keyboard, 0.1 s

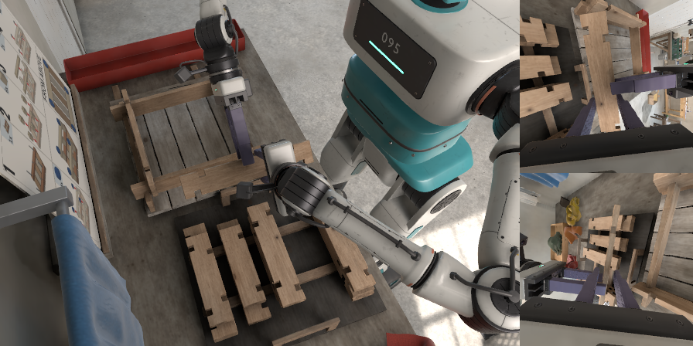R -26 727 509, 24 71 -66, -24 70 67, 34. L 14 738 497, -24 71 66, -24 -70 67, 49. Base. Camera 1709, 1 84 54, 100 -1 0

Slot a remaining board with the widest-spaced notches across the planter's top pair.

R> d1 f4 s4 x34 L> x10
